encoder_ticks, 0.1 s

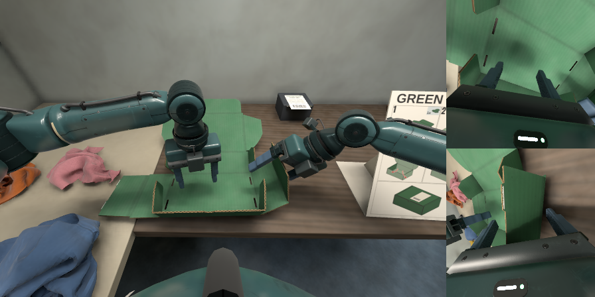R joints 73 59 -78 117 97 -55 46, 426 -116 77, 13 62 -77, 15 -78 -60, 101. L joints 84 27 -83 107 87 -95 92, 407 62 76, -1 -1 -100, 23 -97 1, 70. Torso joints 308. Base. Head 0 42. Camera 113 0 443, 74 0 -67, 0 -100 0
2874,2723,1158,3382,3150,1426,2570,101,3002,2358,1104,3263,3036,964,3099,70,308,0,0,2048,2048,2526

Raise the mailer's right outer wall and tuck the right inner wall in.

2873,2722,1158,3381,3150,1426,2570,101,3020,2363,1136,3250,3083,934,3264,78,308,0,0,2048,2049,2525
